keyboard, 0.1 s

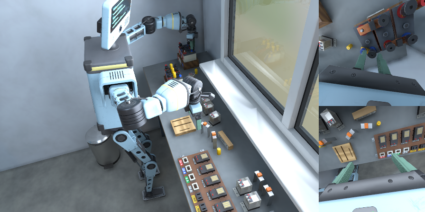R 40 863 871, 0 100 1, 23 1 -97, 110. L 115 942 1747, -1 100 -1, 40 1 92, 31. Base. Camera 1113, -10 65 75, 99 15 0

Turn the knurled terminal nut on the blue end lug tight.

L> q12
